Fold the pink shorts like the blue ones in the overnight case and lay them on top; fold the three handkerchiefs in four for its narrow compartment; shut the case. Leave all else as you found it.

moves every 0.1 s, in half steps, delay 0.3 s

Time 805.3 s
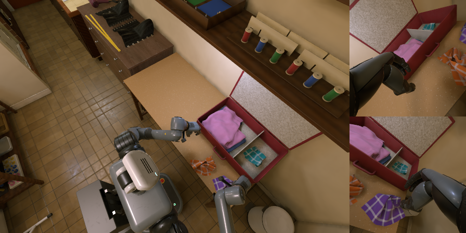C562 R588752279501600501584499554039t517519624i526574625m506575625r487540567e552708176 L531755356500600500406500466034t517479624i526428625m506428624r487460567e435760357

R524522459509476492500 L532520449500508500500
R524522459510474493500 L532520449498508499500
R524522459510474493500 L532518449498508499500
R524522459510474493500 L532520447500508500500
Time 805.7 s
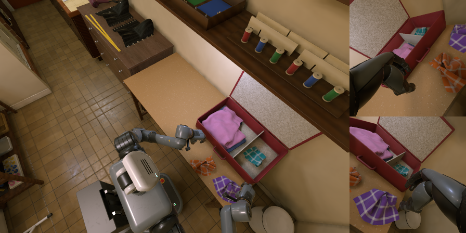C562 R594757269506599508572490569044t517517624i526577625m506577625r487540567e542694166 L538759344500600501404500472034t517479624i526428625m506428624r487460567e441761356

R524522459510474493500 L532520447501508498500
R524522461510476493500 L532520449498508499500
R526520462510476493500 L532518449498508499500
R526520462510476493500e505518497 L532518449500508500500e532500489
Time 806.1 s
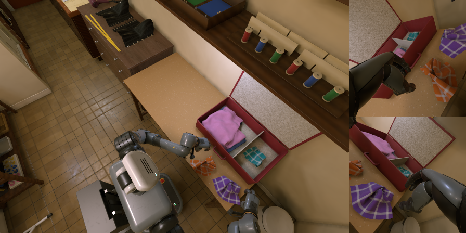C562 R599762260509598517556481581044t517517624i526577625m506577625r487540567e538680166 L545763332500600501403500478034t517479624i526428625m506428624r487460567e448762354

R524522459509476492500 L532518449500508500500
R518530466512470495500 L531520451499510498500
R508538473513472500500 L526528460501510498500
R504534485515474500500 L524528467500508500500
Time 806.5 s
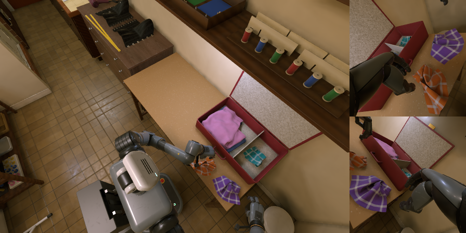C562 R605765252511596526539472587044t517517624i526577625m506577625r487540567e538679167 L553767321500600500401500484034t517479624i526428625m506428624r487460567e455763351

R503534490516476501500 L521528471498508499500
R503534490516476501500 L522528469498510499500
R505534489516474501500 L524530469500510500500
R505534489516474501500 L524530467500508500500
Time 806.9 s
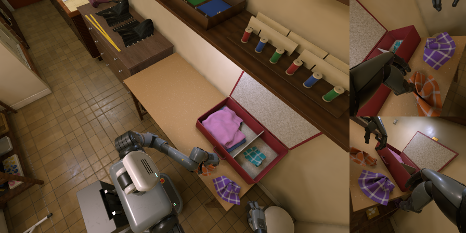C562 R607773247506592538519462590044t517517624i526577625m506577625r487540567e540692165 L559773312500600500400500490034t517479624i526428625m506428624r487460567e460762348

R505534489515474500500 L524528467498508499500
R503534488515476500500 L524528469499508498500
R503534490515476500500 L523528471501510498500
R505534491515474500500 L523528471500510500500e523492498
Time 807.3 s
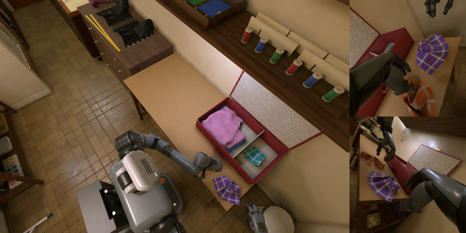C562 R607781245497587549502451587044t517517624i526577625m506577625r487540567e544706168 L564779305499600500400499497034t517479624i526428625m506428624r487460567e464762346

R507534490516474501500 L524528469498508499500e530486511
R505536489516476501500 L524530469498508499500e531484509
R503538490515474500500 L524530469500508500500e529486502
R502528494511478499500 L518522474500508500500e525486501
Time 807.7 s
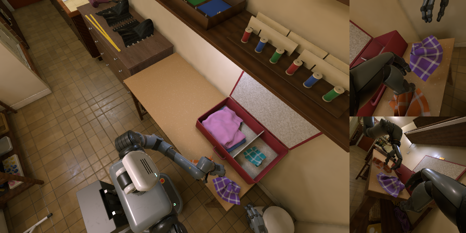C562 R608788243486581558486441579044t517517624i526577625m506577625r487540567e549720176 L570785298500600500400500505034t517479624i526428625m506428624r487460567e469761344

R502512499 Le512492503
R502500501500498500500
L498498501
hold
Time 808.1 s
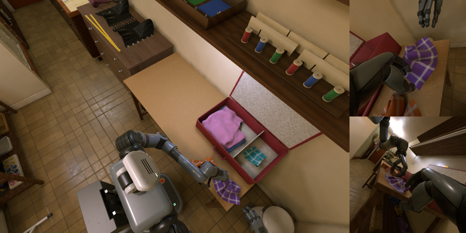C562 R608795241476574563474433569044t517517624i526577625m506577625r487540567e555733194 L575791292499600501401499511034t517479624i526428625m506428624r487460567e475758345

hold
R495508509 L503504497e503496503
R491514518 L506508495e508492509
R489516522 L506510495e512490510
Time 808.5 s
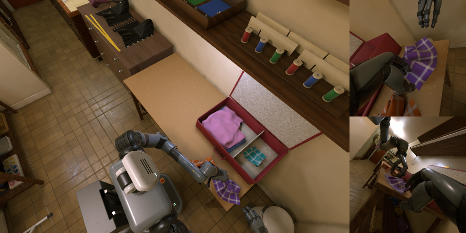C562 R608794241476574562474433569044t517517624i526577625m506577625r487540567e555734196 L574791292500600500401500511034t517479624i526428625m506428624r487460567e475758345

R491516522 L506510495e510492509
R489514524 L506508495e505496504
R489514524 L504506495e502498499
R490508520 L501506496
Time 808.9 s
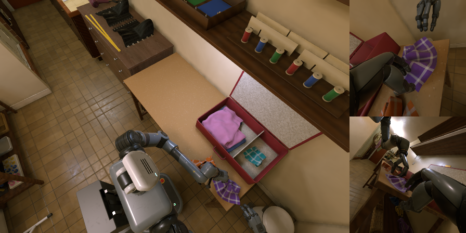C562 R607797245476574562474433570044t517517624i526577625m506577625r487540567e555735196 L575793291500600500401500511034t517479624i526428625m506428624r487460567e477756346

R492502519 L501506498
R493500517 L500506500
R492500519 L500504500
R491500516 L500504500
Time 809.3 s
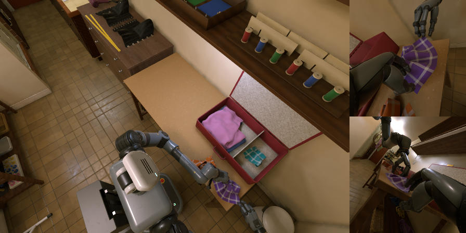C562 R604800250476574562474433570044t517517624i526577625m506577625r487540567e554736196 L576794290500600500401500511034t517479624i526428625m506428624r487460567e478756346

R491500516 L500506500
R491500516 L500506500
R493500517 L500504500
hold
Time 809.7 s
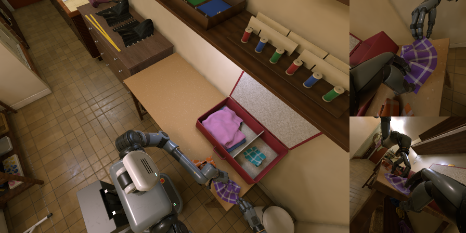C562 R603800254476574562474433570044t517517624i526577625m506577625r487540567e554735194 L576795290500600500401500511034t517479624i526428625m506428624r487460567e478756346

R499500504
hold
hold
hold
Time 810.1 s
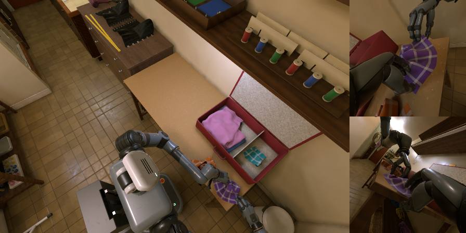C562 R602800256476574562474433570044t517517624i526577625m506577625r487540567e553735193 L577796290500600500401500511034t517479624i526428625m506428624r487460567e478756346

hold
L498500499
R498498499
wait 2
L500498500
hold
L500500500
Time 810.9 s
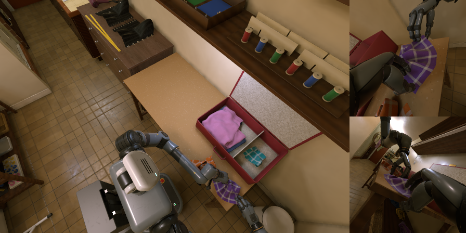C562 R601800256476574562474433570044t517517624i526577625m506577625r487540567e553735193 L576796290500600500401500511034t517479624i526428625m506428624r487460567e478756346

L500504500
L500508500
L498508499
L498510499
L498510499500500500500
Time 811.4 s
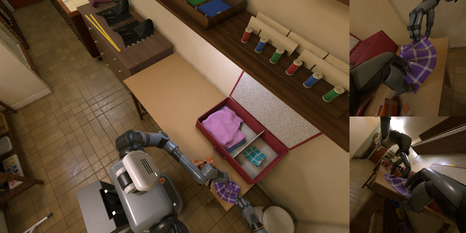C562 R601800256476574562474433570044t517517624i526577625m506577625r487540567e553735193 L576796290500600500401500511034t517479624i526428625m506428624r487460567e478756346

hold
Lm500499501
L498508499
hold
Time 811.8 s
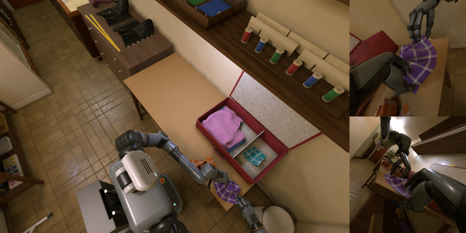C562 R601800256476574562474433570044t517517624i526577625m506577625r487540567e553735193 L577797290501600500401501511034t517479624i526428625m506429624r487460567e478756346

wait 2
Rt500506500i499495500m500495500
Lm500498500
Rt500506500i499495500m500495500
Rt500504500i499494500m500495500 Lm500498501
Rt500504500i499494500m500495500
Rt500504500i499494500m500495500 Lt500499499
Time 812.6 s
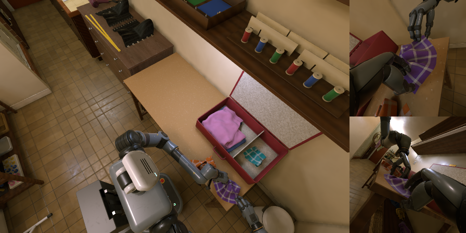C562 R601800256476574562474433570034t517522624i526572625m506573625r487540567e553735193 L576797290501600500401501511034t517479624i526428625m506428624r487460567e478756346

Rt500504500i499494500m500495500
Rt500504500i499494500m500495500
Rt500504500i499494500m500495500 L498508501499500502500
Rt500504500i499494500m500495500 Lt500501501
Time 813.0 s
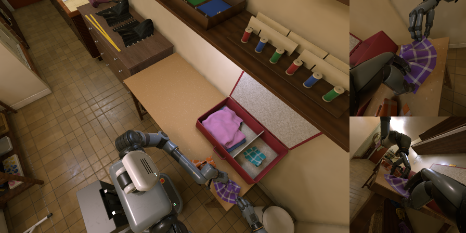C562 R601800256476574562474433570023t517526624i525565625m506567625r487540567e553735193 L576797290501600500401501511034t517478623i526428625m506428624r487460567e478756346

Rt500505500i499494500m500495500
Rt500505500i499493500m500495500
Rt500505500i499493500m500495500
Rt500505500i499493499m500495500
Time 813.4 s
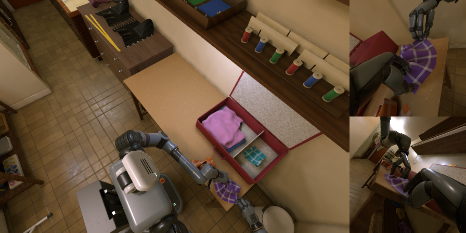C562 R601800256476574562474433570012t517531624i524558625m506560625r487540567e553735193 L576797290501600500401501511034t517478623i526428625m506428624r487460567e477756346

Rt500505500m500494500
Rt500505500m500494500
Rt500506500i500497499m500494500
Rt500507499 Lt500501500
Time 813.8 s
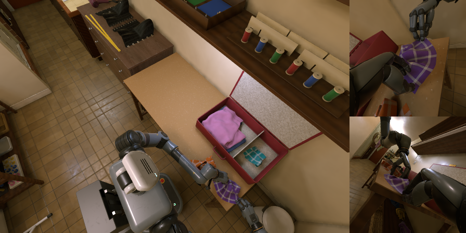C562 R601800256476574562474433570000t517536624i524551625m506554625r487540567e553735193 L576797290501600500401501511034t517478624i526428625m506428624r487460567e477756346

Rt501508499
Rt502517495i499491497m500492496r500500498
Rt504529487i499484493m500486491r500500497
Rt506538480i498479490m500481488r500500497 Lt500501500
Rr500500497
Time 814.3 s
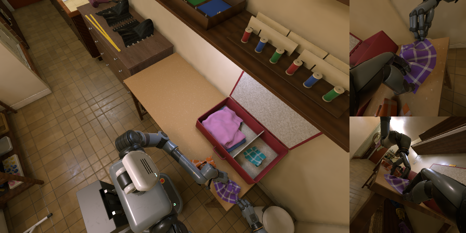C562 R601800256476574562474433569000t516538625i524551625m506550626r487540567e553735193 L576797290501600500401501511034t517478624i526428625m506428624r487460567e477756346

Rr500500497
Rm500483489r500500497 Lt500501500
Rr500500497
Rr500500497
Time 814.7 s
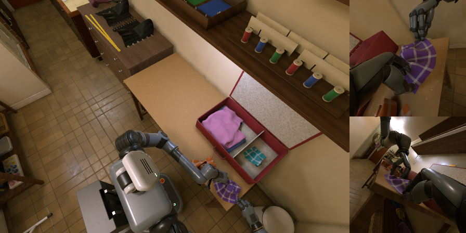C562 R601800256476574562474433570000t516541624i524550625m506548625r487540563e553735193 L576797290501600500401501511034t517478624i526428625m506428624r487460567e477756346

hold
Rr500501498
Rr500501498
hold
